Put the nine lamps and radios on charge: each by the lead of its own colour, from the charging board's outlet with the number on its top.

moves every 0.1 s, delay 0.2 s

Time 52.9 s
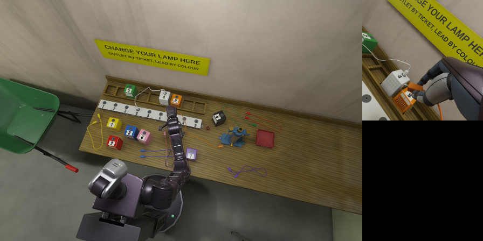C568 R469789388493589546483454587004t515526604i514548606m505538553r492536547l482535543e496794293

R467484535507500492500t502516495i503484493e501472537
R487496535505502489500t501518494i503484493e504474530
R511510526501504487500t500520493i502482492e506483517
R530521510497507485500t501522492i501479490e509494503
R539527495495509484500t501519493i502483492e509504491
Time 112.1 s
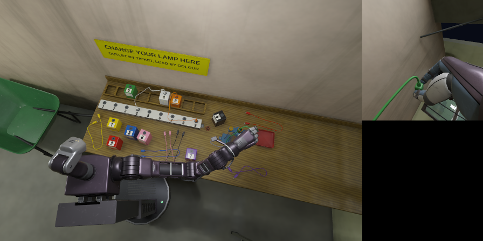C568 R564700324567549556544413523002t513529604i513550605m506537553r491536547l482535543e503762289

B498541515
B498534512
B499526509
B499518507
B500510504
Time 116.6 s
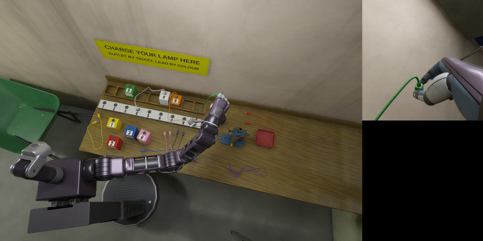C568 R535689357524546586535413536002t513529604i513549605m506537553r491536547l482535543e484745296

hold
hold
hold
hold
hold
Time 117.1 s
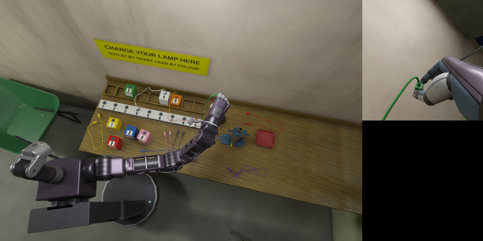C568 R535689357524546586535413536002t513529604i513549605m506537553r491536547l482535543e484745296

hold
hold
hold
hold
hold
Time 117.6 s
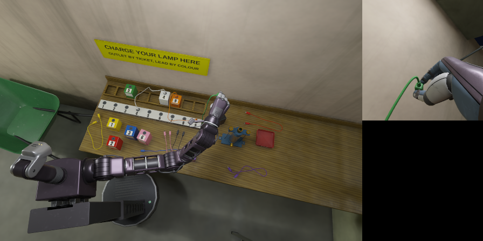C568 R535689357524546586535413536002t513529604i513549605m506537553r491536547l482535543e484745296

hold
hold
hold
R498512501499498502500
R498526501497496503500
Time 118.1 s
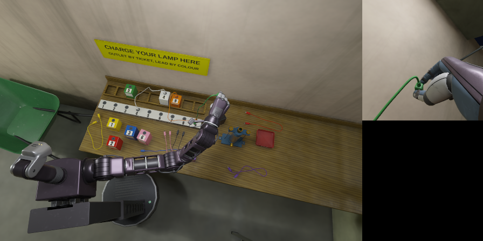C568 R535689357524546586535413536002t513529604i513549605m506537553r491536547l482535543e484745296

R497542502496495505500
R494552503494494507500e492528495
R489558506494493508500
R484557508493492508500
R477553511493492508500
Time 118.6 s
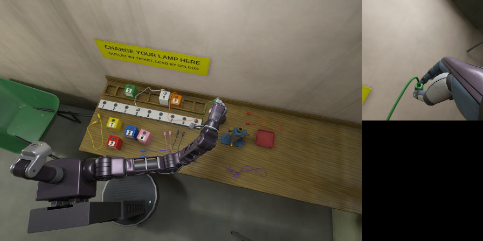C568 R533710358512554584539420546002t513529604i513549605m506537553r491536547l482535543e481756295

R471548515492493508500
R464542519493493508500t504520492
R460536522493493508500
R455532524493492508500
R453529525492493507500e492514491
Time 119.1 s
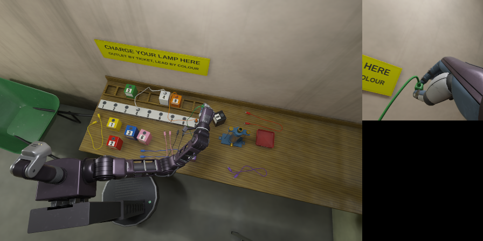C568 R518733365495564577542432559002t513529604i513549605m506537553r491536547l482535543e474770293

R452527525493493507500e495509487
R452527525493493507500e495508491
R453527525493493507500
R453528525492493507500
R454529525492493507500
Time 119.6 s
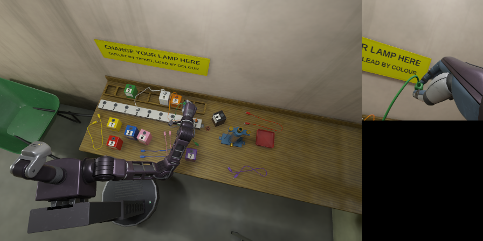C568 R495748377478571567542445572002t513529604i513549605m506537553r491536547l482535543e470776290

R455532524493494507500
R457535522493494507500
R460538520492494507500
R463543518492494507500
R466546517492494506500
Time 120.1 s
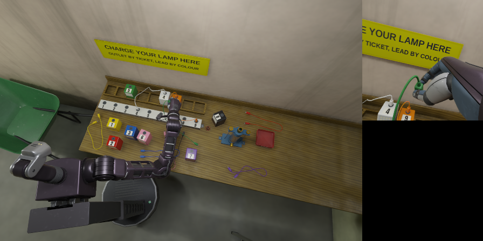C568 R473765387463576554539461583002t513529604i513549605m506537553r491536547l482535543e465781293

R468547515492494506500
R469548515492494506500
R469548514492494506500
R468550515492494506500
R469549515492495505500
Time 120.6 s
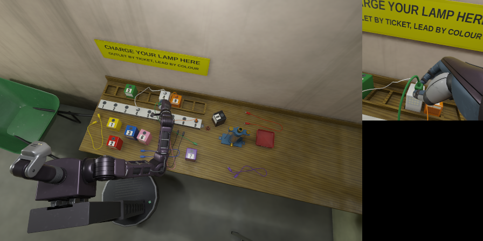C568 R455791395449578536533478592002t513529604i513549605m506537553r491536547l482535543e458787296

R469549515492495505500
R470549514492495505500
R471549513492495505500
R474545511493496504500
R479538509494497503500
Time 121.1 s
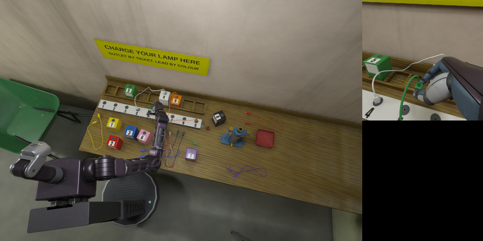C568 R441814401441577522526493596002t513529604i513549605m506537553r491536547l482535543e450792304

R486530506496498502500
R492522503
R497512501499500500500
R498504500
hold
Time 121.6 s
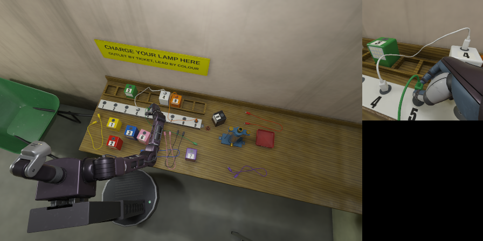C568 R434828404437576515523500597002t514529604i513550605m506537553r491536547l482535543e445793309

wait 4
R500499499
hold
R500499499
hold
hold
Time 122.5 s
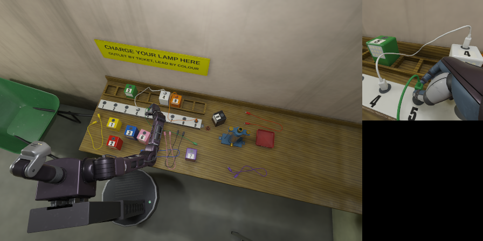C568 R435828404437577515523500597002t514529604i513549605m506537553r491536547l482535543e445793309

R498503498500500496500
R497505498500500494500
R497506498500500495500
R498505499501500497500
R499505499
R499505499502500499500
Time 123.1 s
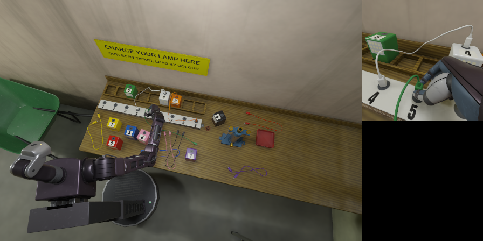C568 R434830403442580515523499597002t514529604i513550605m506537553r491536547l482535543e444794308

R499507498503500500500t501520492
R499509498503500499500
hold
hold
Rt499519493
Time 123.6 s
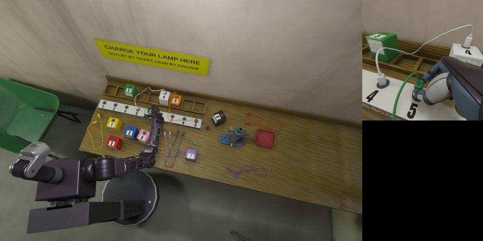C568 R434831403443580519523493597002t516529604i514550605m506537553r491536547l482535543e443794307

hold
hold
R498503499497500500500
R499499499t498518493
R499495500496500501500
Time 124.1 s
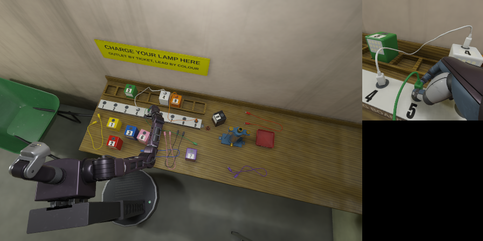C568 R434831403443580519523493597002t516530604i514550605m506537553r491536547l482535543e443794307

R499492500497500501500
hold
R499496500
hold
hold
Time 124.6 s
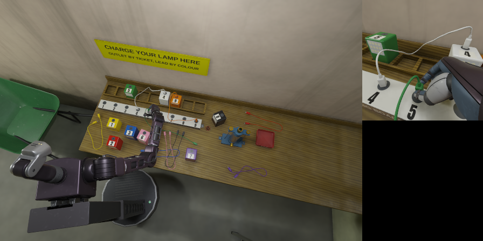C568 R434829403442580516523498597002t511529604i513550605m506537553r491536547l482535543e444794307

Rt504519492
R498500500498500501500
R498501500495500504500
R498503501494500505500
R498505501496500504500
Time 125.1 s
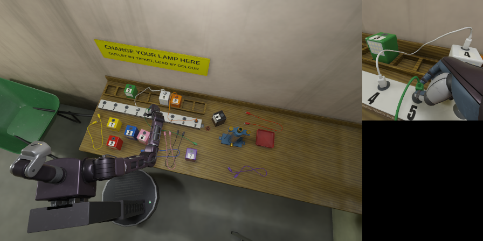C568 R434829403441580514523500597002t511529604i513550605m506537553r491536547l482535543e445793308

R499505500499500501500
R499505499502500500500
R499505498503500499500t505519493
R498507498503500499500
R499507498502500499500
